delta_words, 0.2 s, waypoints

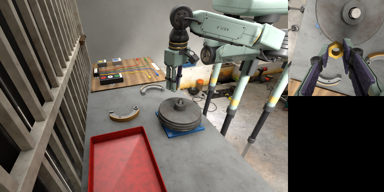R 115 303 532, 0 100 0, -77 0 -64, 26. Base. Camera 427, -2 55 83, 100 3 0

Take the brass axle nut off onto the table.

R left 9 down 36 away 46 cw 17 close 26 B501501500
